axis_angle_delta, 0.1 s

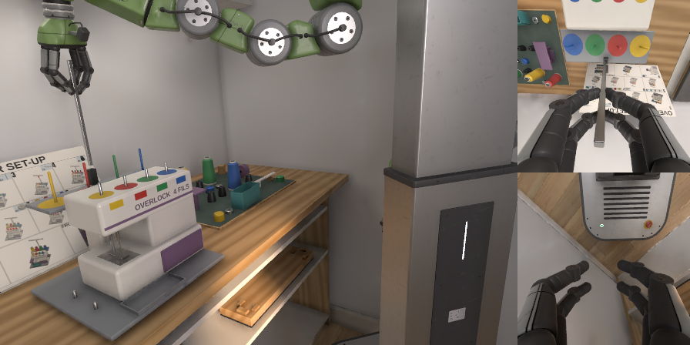R 229 -118 650, 0 0 -100, 0 100 0, 40, tips 18 -28 146, 18 28 147, -18 28 147, -18 -28 147. L 148 837 1238, 15 11 -98, -69 72 -3, 1, tips 18 7 146, 18 -10 146, -18 -5 145, -18 5 145. Base. Camera -758 586 1236, 94 -20 -27, -22 -97 -7

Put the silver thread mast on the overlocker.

right position: 0.0 0.0 0.0; rotation: 0.96 -0.27 -0.01 0.1; gripper: 4.0; index: 0.0 0.0 0.0; middle: 0.0 0.0 0.0; ring: 0.0 0.0 0.0
left position: -0.1 0.0 -0.6; gripper: 0.0; thumb: 0.0 -2.7 -1.6; index: 0.0 4.0 -2.8; middle: 0.0 3.5 -2.5; ring: 0.0 -3.4 -2.5
base: 0.0 0.0 0.0
